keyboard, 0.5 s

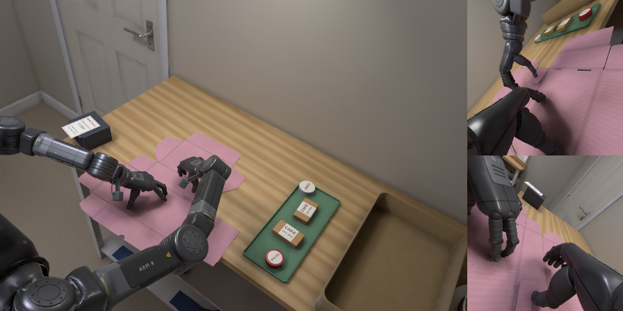R -66 1002 874, -10 99 14, -58 -17 80, 63, tips 15 8 124, 21 86 126, 4 86 126, -12 86 122, -28 88 109. L -195 1019 787, 4 100 2, -92 4 -40, 96, tips 15 13 122, 24 -106 124, 7 -107 125, -10 -40 66, -21 -39 60. Base. Camera 1893, 7 70 71, 100 -9 0

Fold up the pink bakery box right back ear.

R> d24 r30 s24 k5 q1 l4 x3 L> a24 r32 s46 i2 q5 l4 x18 thumb -2 -3 -2 index 0 13 1 middle -1 14 0
